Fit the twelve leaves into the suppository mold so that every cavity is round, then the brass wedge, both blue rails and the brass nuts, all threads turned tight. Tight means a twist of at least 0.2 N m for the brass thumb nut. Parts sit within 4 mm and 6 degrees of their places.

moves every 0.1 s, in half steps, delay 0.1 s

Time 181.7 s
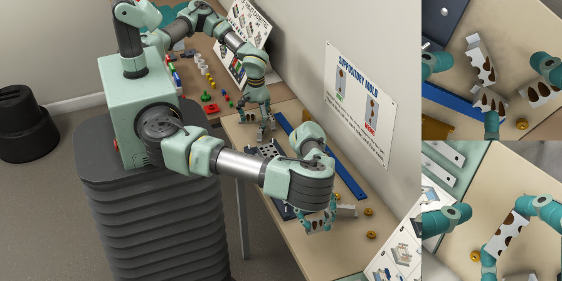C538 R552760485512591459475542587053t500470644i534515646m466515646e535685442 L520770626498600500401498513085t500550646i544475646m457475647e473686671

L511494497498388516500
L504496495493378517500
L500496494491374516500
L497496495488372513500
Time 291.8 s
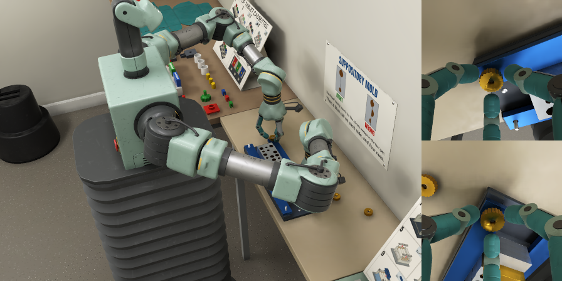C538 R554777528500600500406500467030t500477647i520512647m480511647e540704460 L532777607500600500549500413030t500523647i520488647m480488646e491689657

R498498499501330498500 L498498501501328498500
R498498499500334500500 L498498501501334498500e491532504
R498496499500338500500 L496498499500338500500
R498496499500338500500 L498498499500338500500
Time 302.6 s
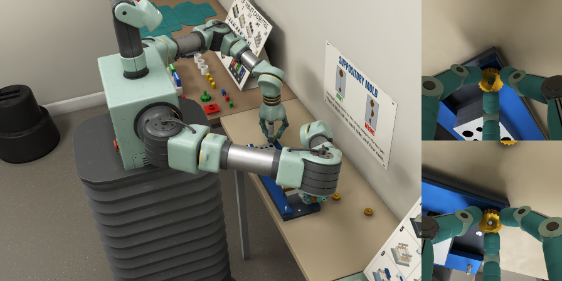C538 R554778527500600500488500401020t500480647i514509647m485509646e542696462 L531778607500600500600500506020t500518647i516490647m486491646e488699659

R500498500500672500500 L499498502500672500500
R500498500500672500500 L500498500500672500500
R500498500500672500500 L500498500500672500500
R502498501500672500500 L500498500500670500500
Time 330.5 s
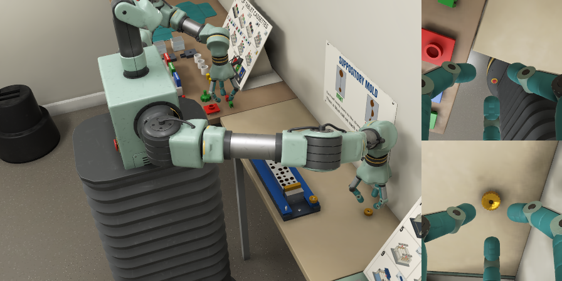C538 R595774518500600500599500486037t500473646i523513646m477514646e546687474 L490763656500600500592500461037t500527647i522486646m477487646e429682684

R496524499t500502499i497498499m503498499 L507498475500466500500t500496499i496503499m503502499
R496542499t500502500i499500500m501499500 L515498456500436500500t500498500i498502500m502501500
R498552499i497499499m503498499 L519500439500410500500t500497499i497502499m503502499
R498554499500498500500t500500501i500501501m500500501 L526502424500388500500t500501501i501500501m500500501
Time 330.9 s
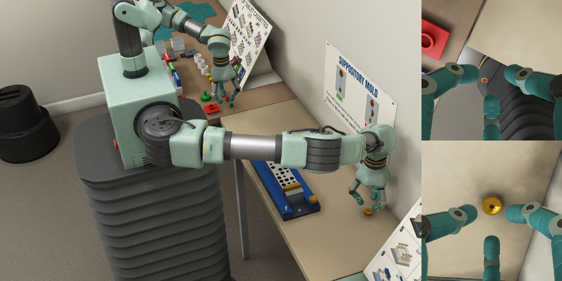C538 R594779518500600500599500486033t500475646i521512646m479512646e546691475 L492763651500600501599500485031t500523646i520489646m480488646e433683684

R498548499t500502499i497498499m503498499 L529504413500372500500
R499536498t500504500i498498501m503499501 L531506405500360500500
R499524498i497498501m503498501 L530508402500354500500
Rt500503501i498499501m503499501 L532510401500350500500
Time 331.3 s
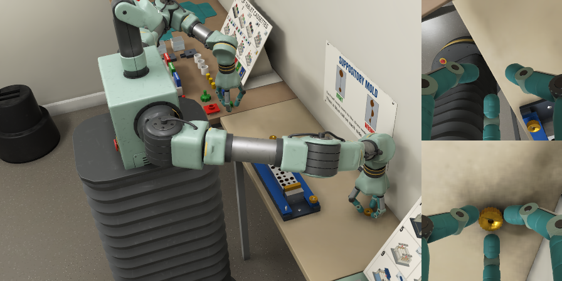C538 R595786518500600500599500486028t500478646i519511646m481511646e546695477 L497764638500600501586500552032t500524647i521488647m479488647e446687682

Rt500504500i496498500m504498500 L532514401500350500500
Rt500504500i495497500m505497500 L533518399498348499500
Rt500499500 L533522399499348498500
Rt500502499i498499498m503498498 L533524399501348498500e588568452
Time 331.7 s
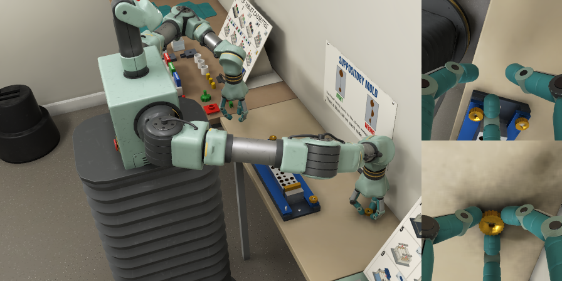C538 R595787518500600500599500486023t500480647i517510647m484510647e545696477 L501766625499600500533500594032t500524647i521488647m479488647e456692679

R497494497t500505498i494497496m507496496 L532526401501350498500e587572444
R496484499t500510496i490495494m510494494 L529526404500356500500e579572441
R496470499m511494494 L527524412500368500500
R496450499i490494495 L521522427500390500500
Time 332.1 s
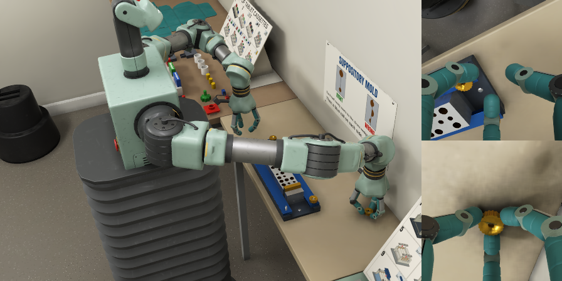C538 R595786518500600500599500487021t500481646i516509646m485509646e545696477 L506770610499600500458499591032t500524647i521488647m479488647e469703671

R494434498 L515518446500416500500e533560457
R482424499500496500500m510493495 L507524467501446498500e515552469
R466422501500488500500 L503528482
R436436505500476500500 L500528492
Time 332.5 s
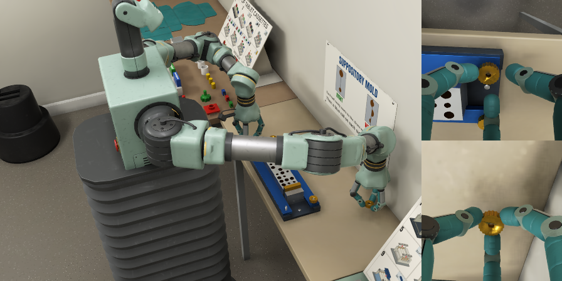C538 R593776518501600500599499488021t500481646i516509646m485509646e546688473 L509775602499600500423499563032t500524647i521488647m479488647e476714663

R411454506499464502500 L499522498t500495500i496502500m503502500
R386470507499452502500 L498514499t500494500i495503500m505503500
R369478508499444502500 Lt500494500i495503500
R360484510500440500500 L498504499t500494500i494503500m505503500
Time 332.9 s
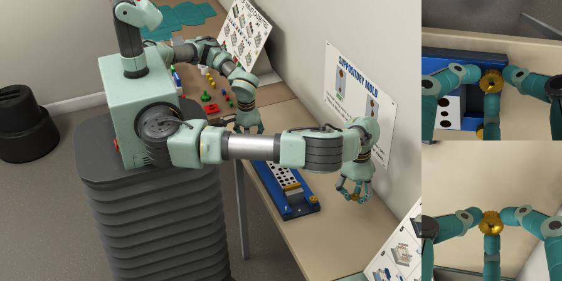C538 R581770519500600500600500506021t500481646i516509646m485509646e544682467 L509778601500600500421500562025t500520647i518490647m482490647e475716662

R357492511500440500500 Lt500498499i498501499m501501499
R361498514499438502500 Lt500495497i494503497m505503497
R366504516499438502500 L498500499t500492496i491505495m510506495
R366508512499440502500 Lt500490496i488507494m512507494
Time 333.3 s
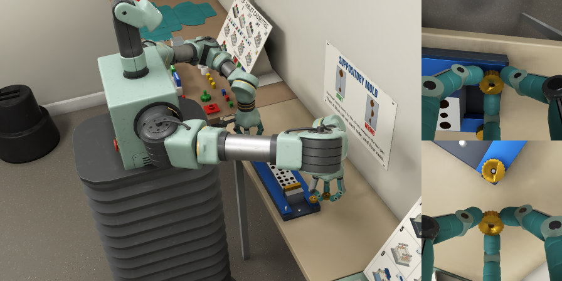C538 R558770521501600499591499541021t500481646i516509646m485509646e542677461 L509778601500600500421500562022t500518647i516491647m483490646e475717662

R363512507499446502500 Lt500493497i492505496m509505496
R371514501501456502500
R387516497501466502500
R420512496
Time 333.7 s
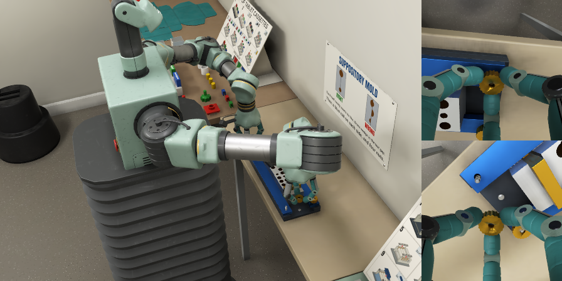C538 R538772522500600500577500563021t500481646i516509646m485509646e543678461 L509778601500600500422500562021t500518647i516491647m484490646e475717662

R453506497500488500500
hold
R492498500500498500500
hold
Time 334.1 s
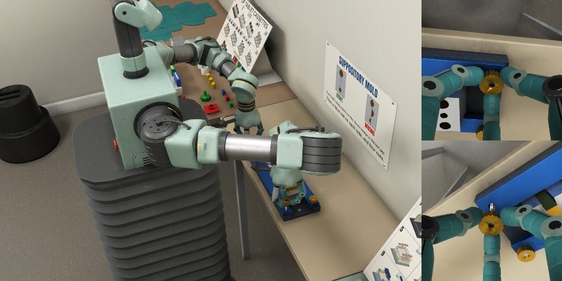C538 R533773521500600500574500567021t500481646i516509646m485509646e543679462 L509778601500600500422500562021t500518647i516491647m484490646e475717662

Ri491495496m509492494
hold
hold
R498498499
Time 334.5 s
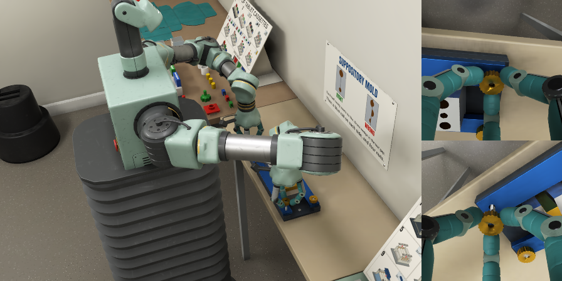C538 R533773521500600500574500567021t500481646i516509646m484508646e543679462 L509778601500600500422500562021t500518647i516491647m484490646e475717662

R498498501
L498500501
hold
R498498499
Rt500509496m510494495
L498498499t500492497i491507495m509506496
Li490507495m510507495
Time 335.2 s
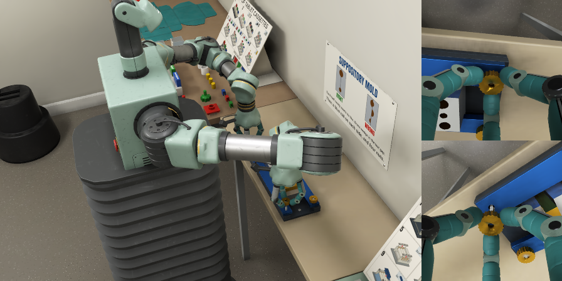C538 R533773522500600500574500567021t500481646i515509646m484508646e543679462 L509778601500600500422500562021t500518646i516491647m484490646e475717662

R498502499 L498498499500522500500t500491496i489508494m511507494
R499514502 L498498499500568500500t500492497i491506495m509506496
R499524502 L498498499500616500500t500494497i493506496m508505496
R499528502 L498498499500648500500
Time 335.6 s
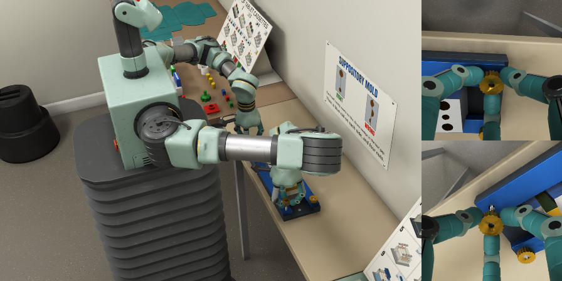C538 R533774522500600500574500567021t500481646i516509646m485509646e543680462 L509778601500600500428500569021t500518647i515491646m484491646e476716662

R498524499500522500500 L498498499500662500500
R498516499501570498500 L498498499499668502500t500492497i492506496m509505496
R498510499501616498500 L498498499499670502500t500491497i490507495m510505496e524440503
R496504499501650498500 L498498499499672502500t500490496m511506495
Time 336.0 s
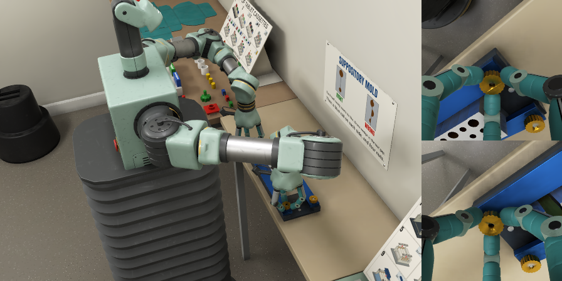C538 R533778522500600500585500553021t500481646i516509646m485509646e543685461 L510778601500600500510500599021t500519647i516491646m484491646e480706663

R498500499500664500500 L498498499500672500500
R498502499500670500500 L498498499500672500500
R498500499500670500500 L496498499498672499500m511505495e525440493
R498500501501670498500 L496498499500670500500
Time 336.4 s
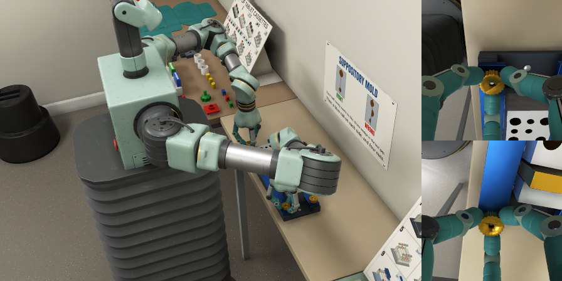C538 R533779522500600500599500483020t500481646i516508646m484509646e541692458 L510778601500600500578500563021t500518647i516491646m484492646e482700663

R498500501501670498500 L496498499500670500500
R498500501501672498500 L496498499500670500500
R498500501501672498500 L496498499499672502500i490508494
R498500501501672498500i491496496m510491495 L496498499499672502500e529442477
